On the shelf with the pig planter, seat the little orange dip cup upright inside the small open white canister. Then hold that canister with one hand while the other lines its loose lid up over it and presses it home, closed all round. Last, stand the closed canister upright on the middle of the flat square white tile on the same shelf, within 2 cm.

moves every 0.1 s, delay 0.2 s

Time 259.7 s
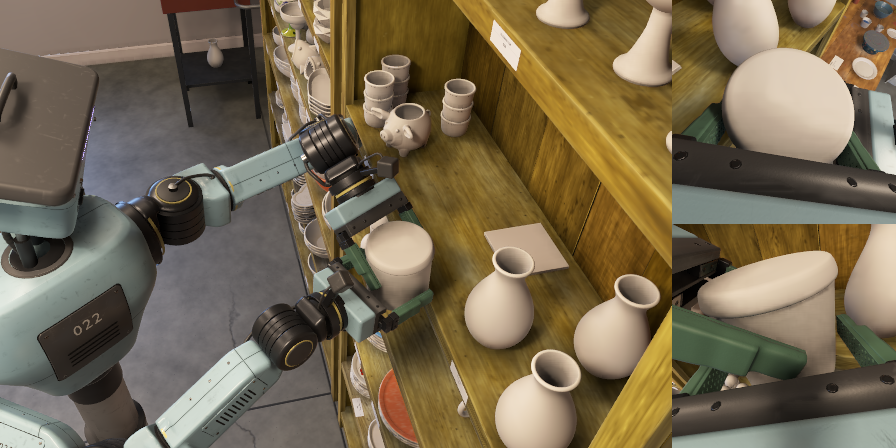C544 R527683412581506559559500419110e423707344 L528678408550562440421504438095e500688501

R475497480 L511498504500496500500
R472496479 L522499510499491500500
R469496478 L533499516499487500500
R466495478e480508470 L542499521499484500500
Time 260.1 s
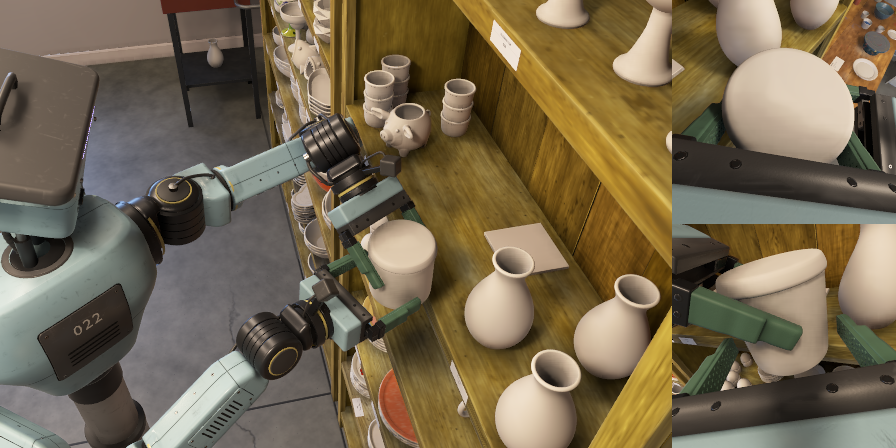C544 R520683407581506558559500419110e419710337 L530678409552562441423504437095e500688501

R465493478e479504470 L544499521499483500500
R466492479 L545499521499483500500
R474493484 L545498522499483500500
R483496490 L546499523499482500500
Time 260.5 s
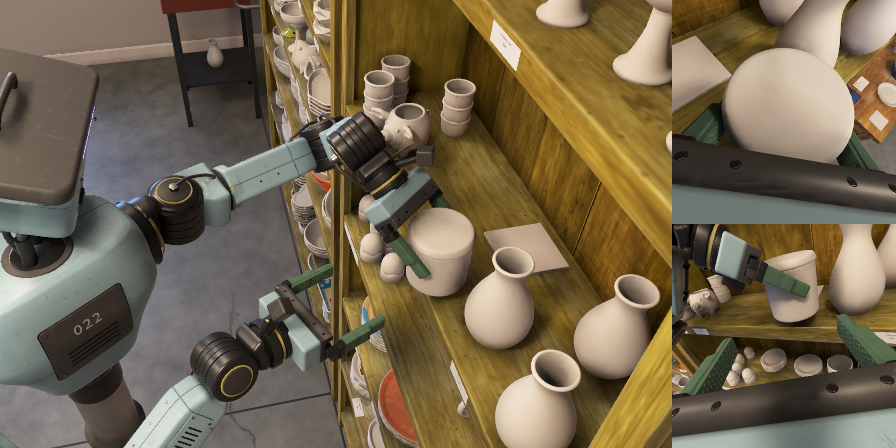C544 R506680398581506558558500419110e411714325 L547678417563562453438503421095e500689501

R492498496 L546499523499482500500
L545499522499483500500
L543498521499483500500
L540499520499484500500
